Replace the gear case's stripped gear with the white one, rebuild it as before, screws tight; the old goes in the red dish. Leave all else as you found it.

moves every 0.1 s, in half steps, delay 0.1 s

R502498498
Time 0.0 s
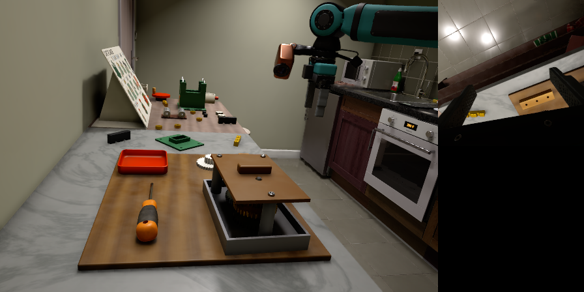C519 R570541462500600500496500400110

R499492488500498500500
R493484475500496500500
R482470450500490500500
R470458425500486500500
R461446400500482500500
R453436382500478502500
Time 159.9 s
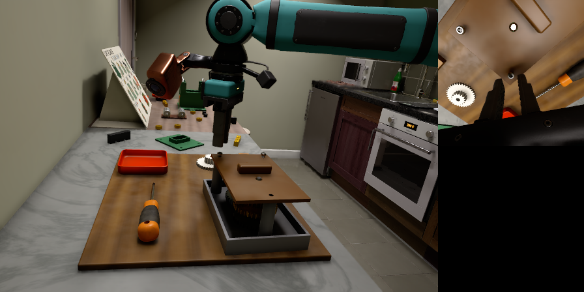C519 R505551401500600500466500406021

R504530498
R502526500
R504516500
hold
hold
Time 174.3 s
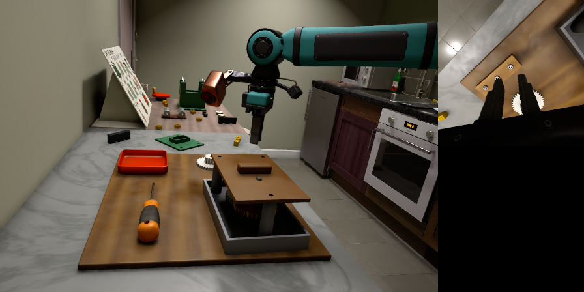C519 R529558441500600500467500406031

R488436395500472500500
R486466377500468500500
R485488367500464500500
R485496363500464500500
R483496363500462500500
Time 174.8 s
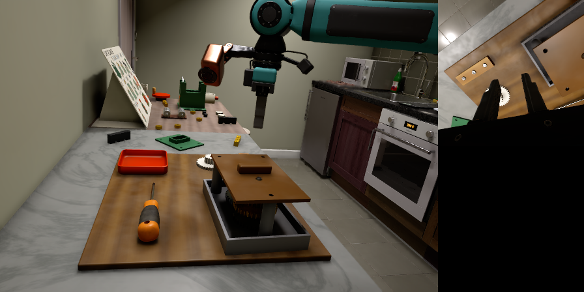C519 R527545421500600500485500401032

R485496365498462500500
R486498371498464500500
R487498379498468500500
R489500401498474500500
R492498426498480500500
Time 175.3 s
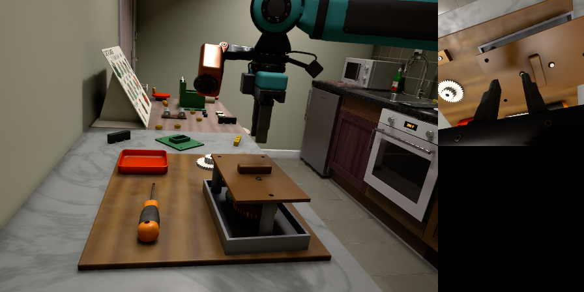C519 R523545393500600501512501401032

R495500458
hold
hold
hold
R502512500
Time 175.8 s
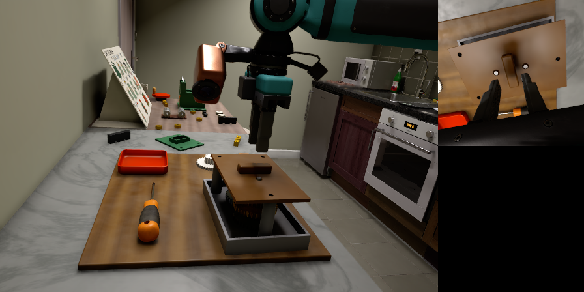C519 R522545383500600500521500402032

R502528500
R502544500
R502550500
R502546500
R502534500
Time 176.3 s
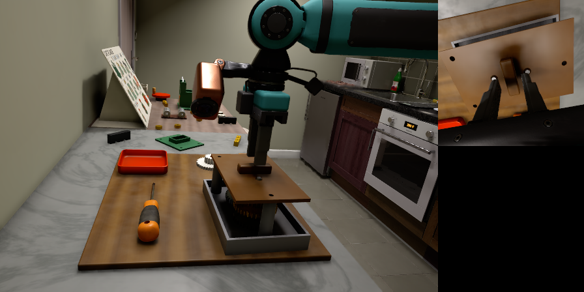C519 R522552383501600500521500402032

R502518500
hold
hold
R502498500500500502468
hold
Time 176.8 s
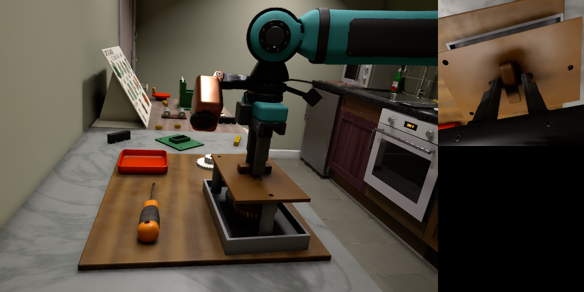C519 R522556383500600500521500402032

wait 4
R502490500
R502484500
R502478500
R502474500
R502480500
